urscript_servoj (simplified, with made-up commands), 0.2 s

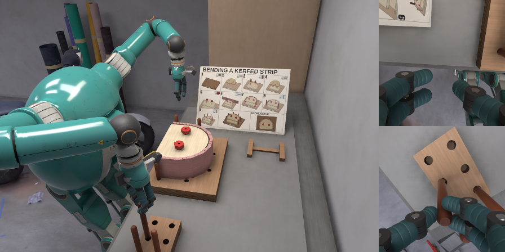R joints 143 97 -120 120 109 -80 73, 395 -336 190, 0 0 -100, 87 -50 0, 5, tips 0 -12 145, 12 8 146, -12 13 146. L joints 140 103 -109 136 111 -84 147, 322 293 200, 0 0 -100, 1 -100 0, 21, tips 0 20 146, 12 -18 147, -12 -18 147. Torso joints 443. Base. Camera 675 -774 739, -24 81 -53, 97 25 -6
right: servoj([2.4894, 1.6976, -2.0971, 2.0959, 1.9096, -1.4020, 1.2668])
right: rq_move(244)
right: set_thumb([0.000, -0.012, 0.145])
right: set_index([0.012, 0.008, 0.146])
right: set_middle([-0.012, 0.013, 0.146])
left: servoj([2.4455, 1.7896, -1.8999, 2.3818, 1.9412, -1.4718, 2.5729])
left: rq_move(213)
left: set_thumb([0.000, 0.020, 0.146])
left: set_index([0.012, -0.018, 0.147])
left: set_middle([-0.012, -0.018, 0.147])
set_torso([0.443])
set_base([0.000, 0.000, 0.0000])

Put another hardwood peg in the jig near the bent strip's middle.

right: servoj([2.4918, 1.6209, -2.0631, 2.0471, 1.9564, -1.4091, 1.3105])
right: rq_move(255)
right: set_thumb([0.000, -0.007, 0.142])
right: set_index([0.012, 0.006, 0.145])
right: set_middle([-0.012, 0.008, 0.144])
left: servoj([2.4444, 1.7891, -1.9008, 2.3797, 1.9406, -1.4711, 2.5708])
